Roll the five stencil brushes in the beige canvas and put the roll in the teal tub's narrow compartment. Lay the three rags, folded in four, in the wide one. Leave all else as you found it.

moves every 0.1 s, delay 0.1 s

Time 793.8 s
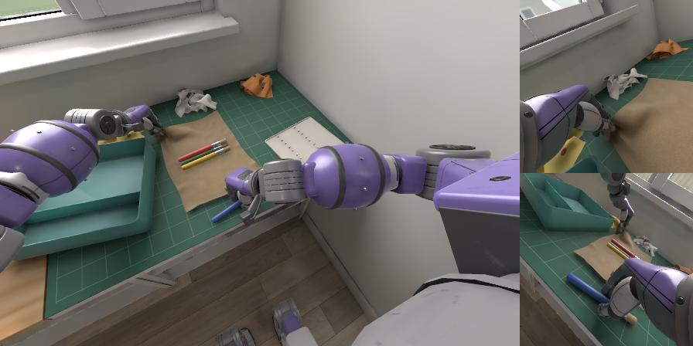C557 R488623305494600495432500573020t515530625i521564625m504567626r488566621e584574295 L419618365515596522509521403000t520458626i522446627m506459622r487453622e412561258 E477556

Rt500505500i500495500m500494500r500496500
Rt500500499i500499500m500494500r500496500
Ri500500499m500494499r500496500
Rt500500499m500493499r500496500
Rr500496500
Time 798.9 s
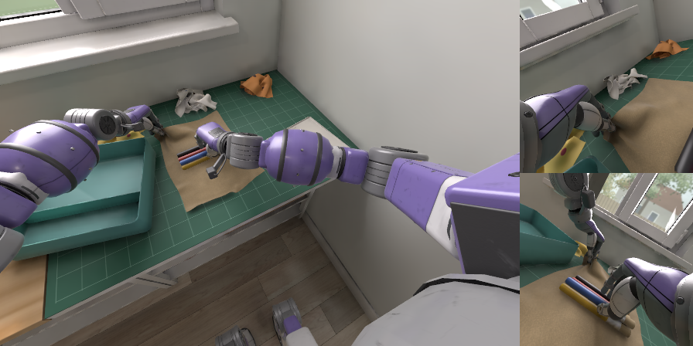C557 R461617345468591527443459571022t515528624i521566625m504565625r487563621e565580299 L419618365515596522509521403000t520458626i522446627m506459622r487453622e412561258 E477556

Rm500503500
hold
hold
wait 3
R499497502497501497500
R498494503492501494500
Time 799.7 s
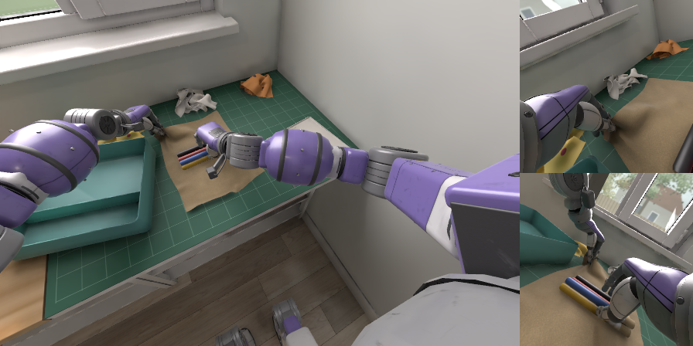C557 R461617345468591527443459571029t515525624i521569625m504569625r487570622e565580299 L419618365515596522509521403000t520458626i522446627m506459622r487453622e412561258 E477556

R497491504489501492500
R498491504489501491500
R498492503492501493500
hold
R500499500498500499500
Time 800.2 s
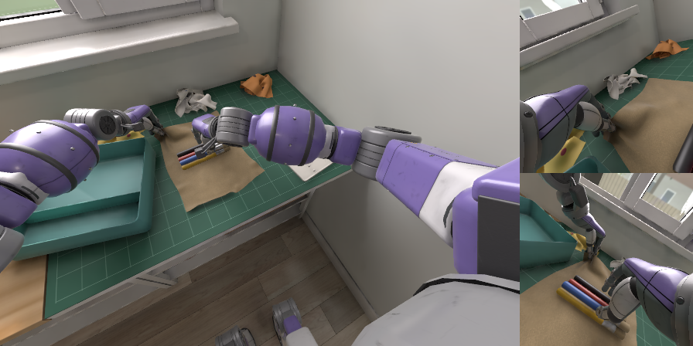C557 R461613346480597513441478578029t515525624i521569625m504569625r487570622e559574306 L419618365515596522509521403000t520458626i522446627m506459622r487453622e412561258 E477556

hold
R500500500
hold
hold
R499501502498500499500t500496500i500504500m500504500r500504500 L500501500
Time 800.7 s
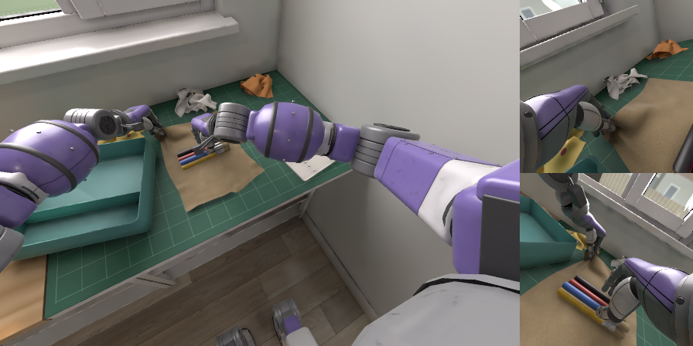C557 R461613346481598511441480578029t515525624i521569625m504569625r487570622e559573307 L419618365515596522509521403000t520458626i522446627m506459622r487453622e412561258 E477556

R498502504496501497500t500491500i500509500m500509500r500509500 L500502499
R496504506492501494500t500486500i500514500m500514500r500513500 L500504499
R494505507490501492500t500483500i500516500m500516500r500514500 L500505498
R494506508491501493500t500483500i500517500m500517500r500517500e480489509 L501505499
R496508505493501495500t500488500m500511500r500512500 L500503499
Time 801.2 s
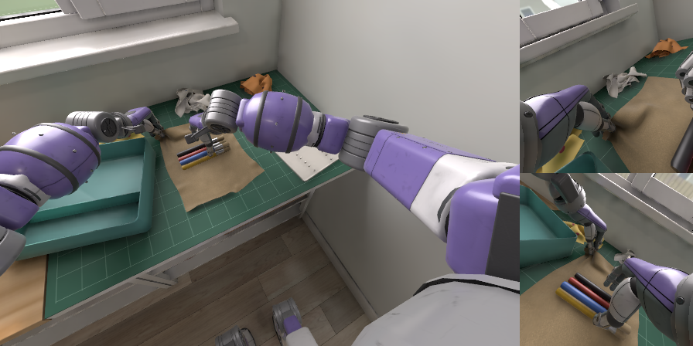C557 R459615348490599499441494580063t515508624i521586625m504586625r487585622e553571309 L419619364515596522509521403000t520458626i522446627m506459622r487453622e412562258 E477556

R498509503
R499510501499501499500
R500510500
R500510500
R500509500
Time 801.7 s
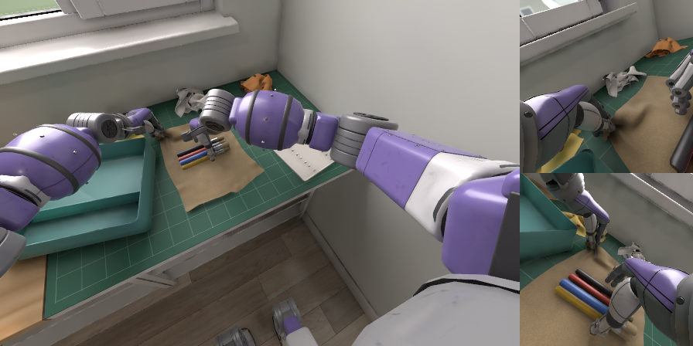C557 R459620349493600495442500581080t515499624i522595625m504594625r487595622e549570310 L419620364515596522509521403000t520458626i522446627m506459622r487453622e412562257 E477556

R500507500
hold
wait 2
R500500501t500506500i499493500m500494500r500495500
R499500501t500511500i499488500m500489500r500489500
R499500501t500504500i500496500m500498500r500493500
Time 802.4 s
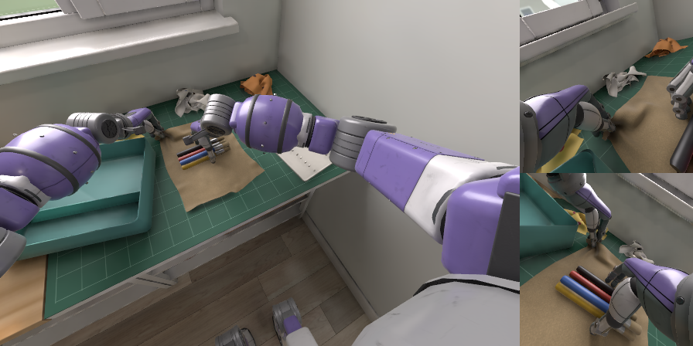C557 R459622349493600495442500581078t515500624i521593625m504593625r487594622e548571309 L419620364515596522509521403000t520458626i522446627m506459622r487453622e412562257 E477556

R499500501t501515500i500491501m500495500r500493500
Rt501528497i500485499m500492499r500495500
R499500501t502535494i500480498m500489499
R499500501i499480497m500490498r500494499
Rt500498500i500498500m500499501r500499500
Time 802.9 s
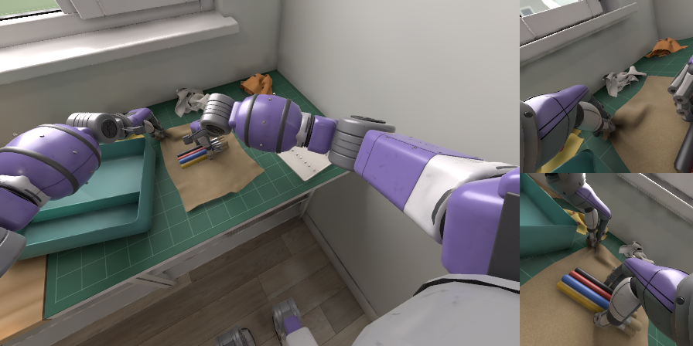C557 R458622350493600495442500581056t515513625i521584626m504584625r487583622e548571309 L419620364515596522509521403000t520458626i522446627m506459622r487453622e412562257 E477556

R500500501
R500500502t500498500m501499501r500501500
Ri500498500
Ri500498500m500499500
Rt500503499
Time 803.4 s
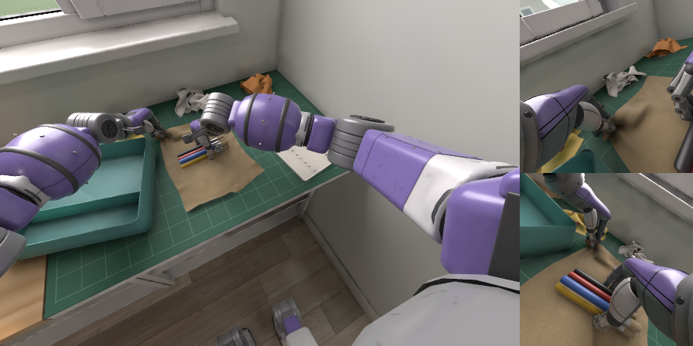C557 R458622351493600495442500581059t515509625i521583626m504582626r487583622e548571309 L419620364515596522509521403000t520458626i522446627m506459622r487453622e412562257 E477556

Ri500498499
Rt499504499m500500499
R498500502i500498500
R497500505t499505500
R494500509t500505500
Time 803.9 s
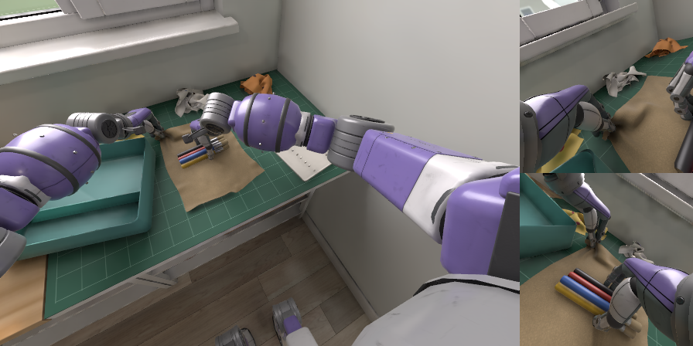C557 R458622351493600495442500581059t515509624i521583625m504582625r487583621e547571309 L419620364515596522509521403000t520458626i522446627m506459622r487453622e412562257 E477556

R493500512m500499500
R492500513500499500500t501505500i500497500
R492499513
R492499513t501506500
R493500513i499497500
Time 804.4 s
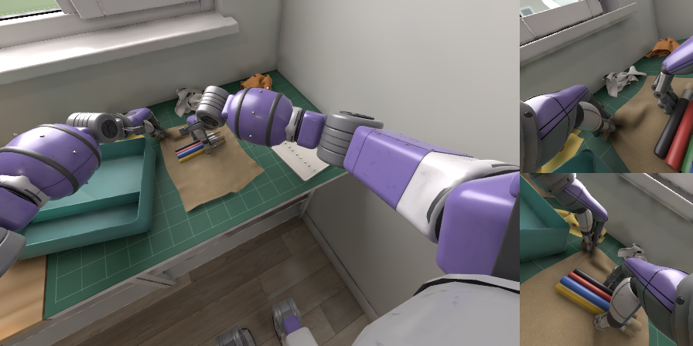C557 R454622357493600495441500581058t515510624i521583625m504583625r487583621e541569310 L419620364515596522509521403000t520458626i522446627m506459622r487453622e412562257 E477556

R494500511t501506501
R496500507i499496500
R498500503i500496500
Rt501506500m500498501
Rt500507500
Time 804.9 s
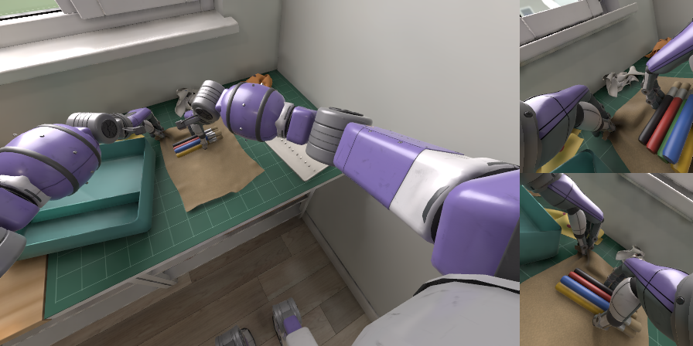C557 R452622361493600495441500581058t515510625i520583625m504583625r487583621e537567310 L419620364515596522509521403000t520458626i522446627m506459622r487453622e413562257 E477556

Ri500496500
Rm500498500
Rt500507499i500495500
R501500498m500498499
R503500496500501500500
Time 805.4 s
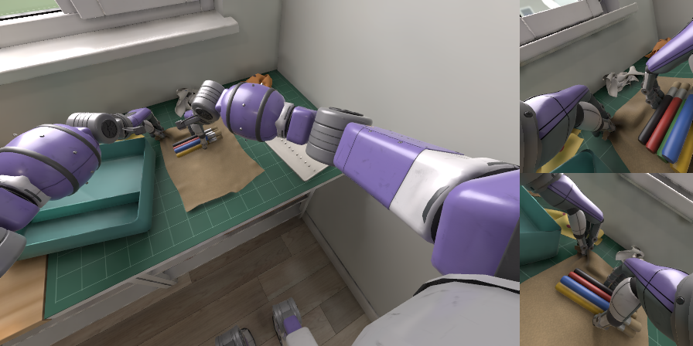C557 R452622361493600495441500581057t515510625i521583626m504583626r487583621e537567310 L419620364515596522509521403000t520458626i522446627m506459622r487453622e412562257 E477556

R504500494
R503500495500501500500t501507499
R501500497t501508499
R500500499i500494499
hold
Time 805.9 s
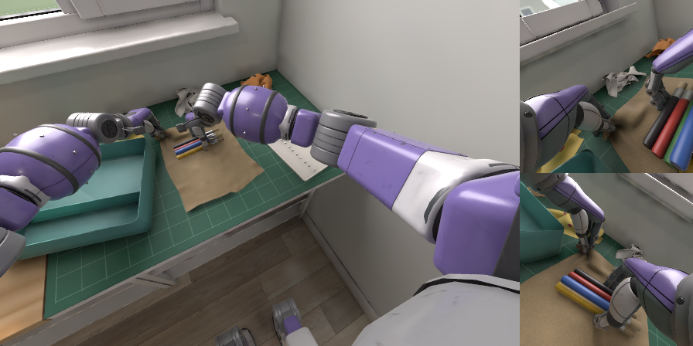C557 R453622359493600495442500581057t515511624i521583626m504583625r487583621e539568310 L419620364515596522509521403000t520458626i522446627m506459622r487453622e412562257 E477556

hold
Rm500497500
Rt500508500i500494500e498506496
Re495515490
Rm500497499e492520485
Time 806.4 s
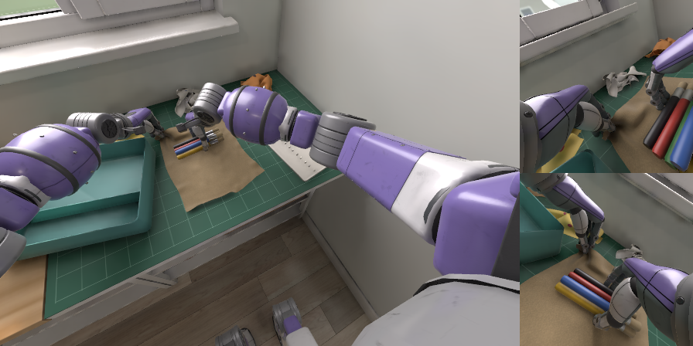C557 R453622359493600495442500581057t515510624i521583625m504582625r487583621e539569309 L419620364515596522509521403000t520458626i522446627m506459622r487453622e412562257 E477556

Re491520484
Rt501509500e489518483
Re488517483
Ri500494500e486516482
Ri500495500m500499500e485515482
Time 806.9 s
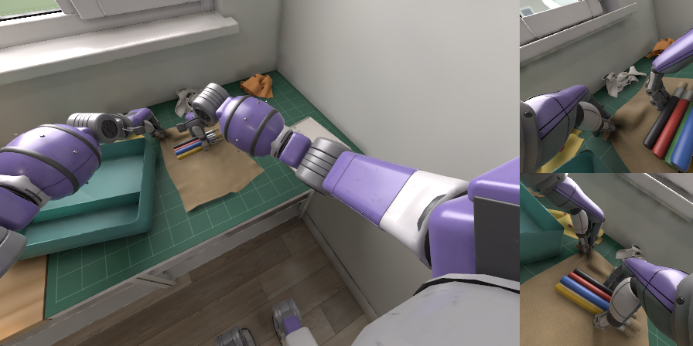C557 R453622359493600495442500581057t515510624i521582625m504582625r487583621e534579301 L419620364515596522509521403000t520458626i522446627m506459622r487453622e413562258 E477556

Rt500503500i500501500m500505500r500506500
Rt500501500i500503500m500507500r500507500 L500500500
Rt500499500i500503500m500507500
Rt500498500i500503500m500503500
Rt500497500i500503500
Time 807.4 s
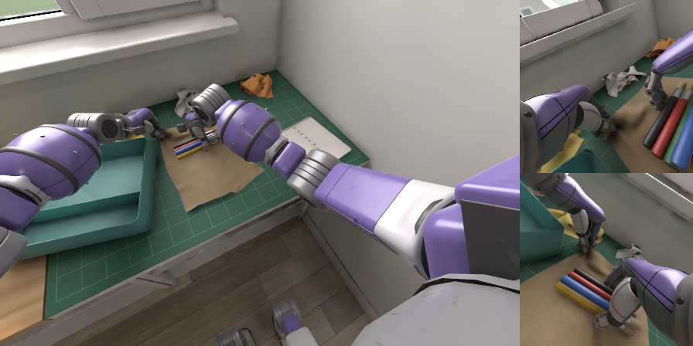C557 R453622359493600495442500581063t515510625i521586625m504589625r487590621e530583297 L419620364515596522509521403000t520458626i522446627m506459622r487453622e413562257 E477556

Rt500496500
Rt500496500i500502500
hold
Rt500498500
R500499500
R500495500 L500497500
R501490500 L500494500
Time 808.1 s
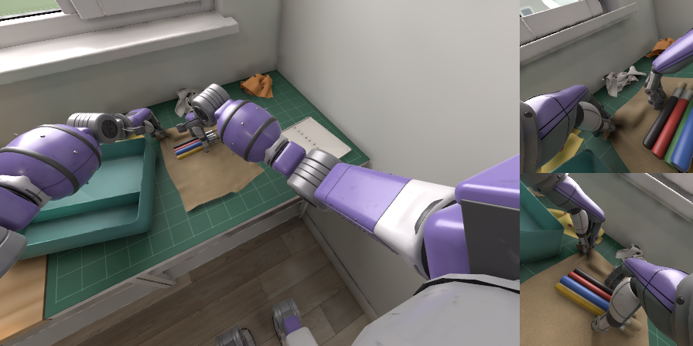C557 R453622359493600495442500581070t515505625i521589625m504590625r487590621e530583297 L419620364515596522509521403000t520458626i522446627m506459622r487453622e413562258 E477556

R501485501 L500491500
R500484501 L500490500
R498482504498500500500 L499489500
R497483508496500499500 L499490500
R493482517493500498500 L499490500
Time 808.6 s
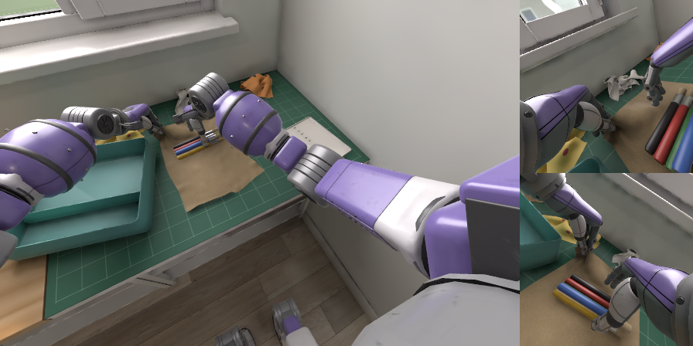C557 R453615360493600495442500582070t515505625i521589625m504590625r487590621e530581299 L419616364515596522509521403000t520458626i522446627m506459622r487453622e411560257 E477556

R490483524490500497500 L500490499
R490486523490499498500 L500491499
R492489517493499499500 L500494499
R495494511495500499500 L500496500
R496494510496501499500 L500496500
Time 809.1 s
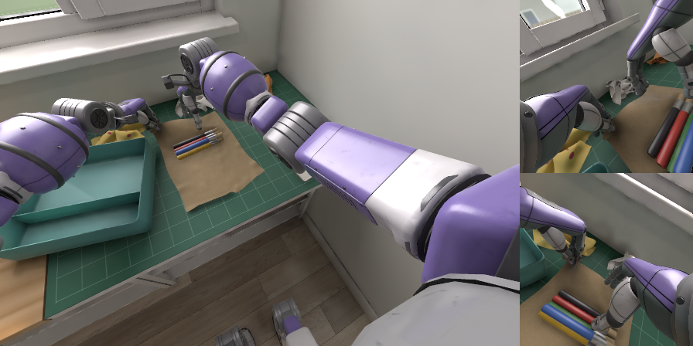C557 R449607369496598480441514580070t515505625i521589625m504590625r487590621e517563306 L419611364515596522509521403000t520458626i522446627m506459622r487453622e409559256 E477556

R495493512496501499500 L500496500
R496494509497500499500 L500497499
R499497503498500499500e481462499
R501500500499500499500
hold
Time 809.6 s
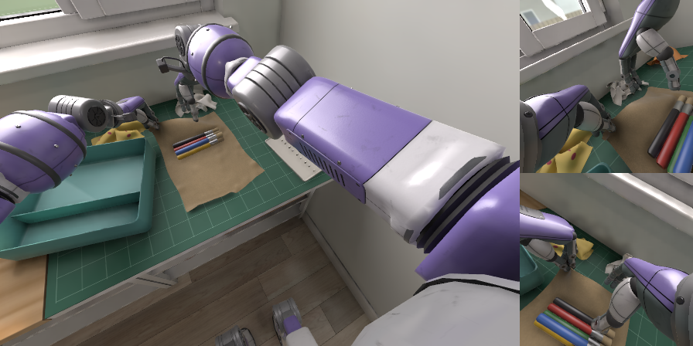C557 R447604373498596473442520579070t515505625i521589625m504590625r487590621e507543308 L419610364515596522509521403000t520458626i522446627m506459622r487453622e408558256 E477556

hold
hold
hold
L500499500
L500499501
L499499501
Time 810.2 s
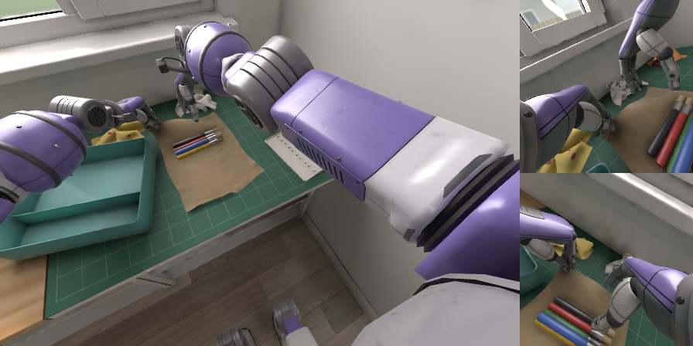C557 R447605373498596473442521579070t515505625i521589625m504590625r487590621e506542308 L419610364515596522509521403000t520458626i522446627m506459622r487453622e408558256 E477556

hold
hold
hold
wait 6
L501500498 B502500500
L502500495 B505500500
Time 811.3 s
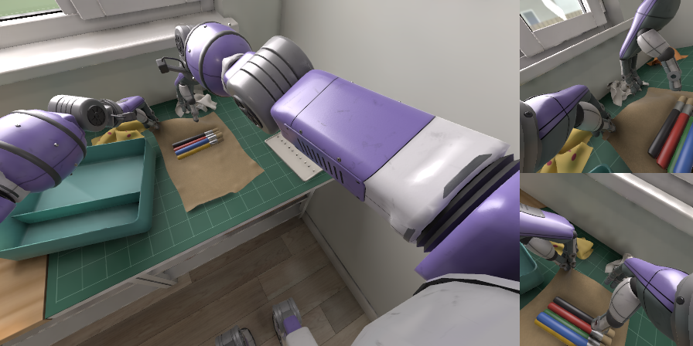C557 R447605373498596473442521579070t515505625i521589625m504590625r487590621e506542308 L419610364515596522509521403000t520458626i522446627m506459622r487453622e409558256 E477556

L503500492 B508500500
L504501491 B511500500
L505500489 B513500500
L506500487 B515500500
L505501486 B515500500
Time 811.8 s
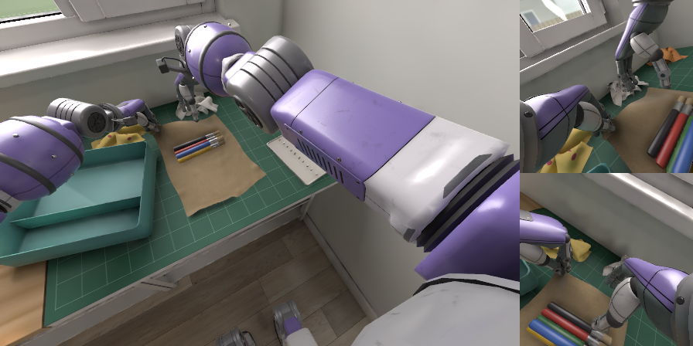C556 R445602376498596473442521579070t515505625i521589625m504590625r487590621e504539312 L419607363515596523510521403000t520458626i522446627m506459622r487453622e404557256 E477556

L506500487 B515500500
L505500488 B514500500
L505500489 B512500500
L504500490 B510500500
L503499493 B507500500
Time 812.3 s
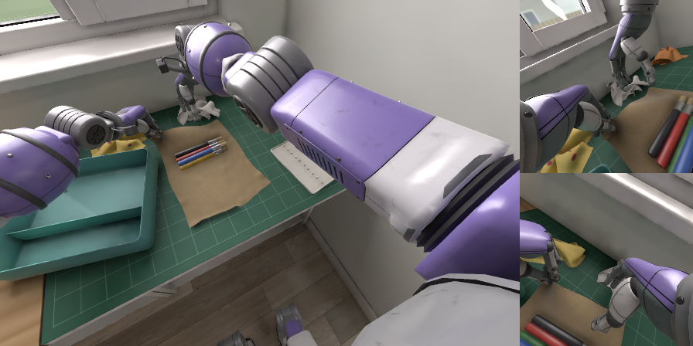C556 R445601376498596473442521579070t515505625i521589625m504590625r487590621e503538311 L421606356515596522510521403000t520458626i522446627m506459622r487453622e399558249 E477556

L501500496
hold
hold
hold
hold
